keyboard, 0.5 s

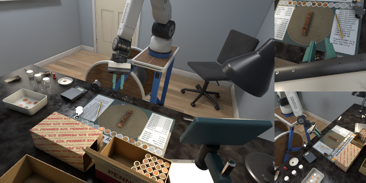R -54 452 713, 0 70 -71, -100 0 0, 26. Camera 538, 5 55 83, 100 -10 0

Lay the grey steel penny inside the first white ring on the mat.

> d31 f44 s30 i2
